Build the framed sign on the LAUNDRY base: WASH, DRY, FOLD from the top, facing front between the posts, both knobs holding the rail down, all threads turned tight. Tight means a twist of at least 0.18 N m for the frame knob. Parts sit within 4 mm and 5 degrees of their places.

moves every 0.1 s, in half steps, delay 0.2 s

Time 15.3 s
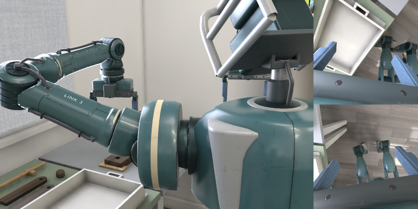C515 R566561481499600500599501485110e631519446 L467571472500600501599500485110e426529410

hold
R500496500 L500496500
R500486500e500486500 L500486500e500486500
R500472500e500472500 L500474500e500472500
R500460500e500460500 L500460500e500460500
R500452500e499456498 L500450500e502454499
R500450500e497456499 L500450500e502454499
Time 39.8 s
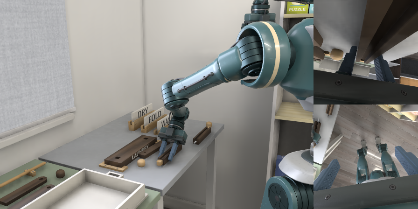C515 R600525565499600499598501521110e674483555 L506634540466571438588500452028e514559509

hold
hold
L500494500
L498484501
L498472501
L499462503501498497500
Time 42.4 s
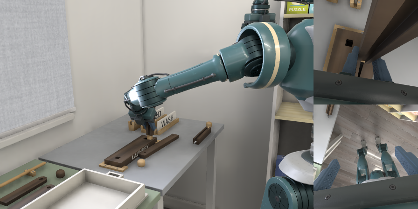C515 R600525565499600499598501521110e674483555 L491613579531576557588500453028e494551478

hold
hold
hold
hold
L497500507
L492502514
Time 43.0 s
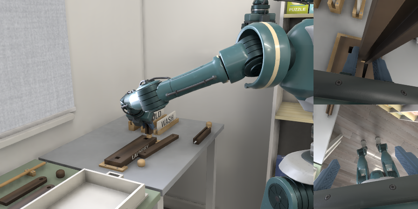C515 R600525565499600499598501521110e674483555 L490612581533571562588500453028e495553478

L487504524500502500500
L482506532
L482508532
L487510524500502500500
L492510514
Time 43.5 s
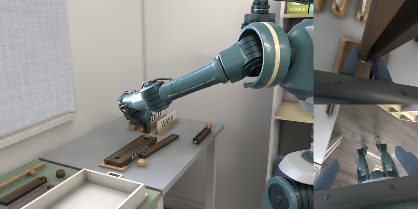C515 R600525565500600499598501521110e674483555 L486614587534571562588500452028e499555487

L497508507
hold
hold
hold
L499502498
L500504500
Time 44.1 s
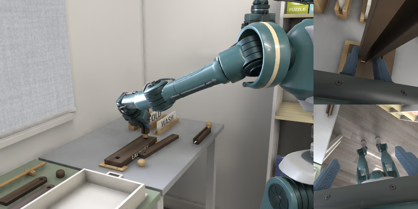C515 R600525565499600499598501521110e674483555 L485615589534571562587500451028e501556491

L500506500
L500508500
L500510500
L502510499
L502510499
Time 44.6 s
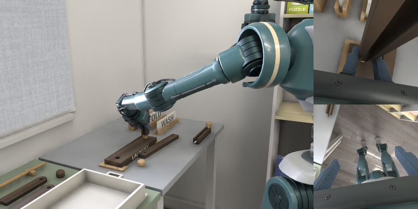C515 R600525565499600499598501521110e674483555 L485617589534571562587500451028e502557492

L500510500
L500510500
L500510500
L500510500
L500510500
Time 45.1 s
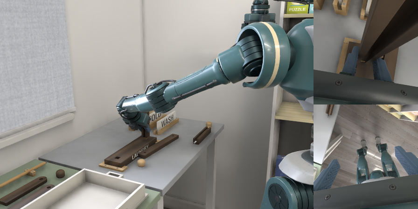C515 R600525565499600499598501521110e674483555 L485620589534571562587500452028e503558493

L500508500
L500508500
L500506500
hold
hold
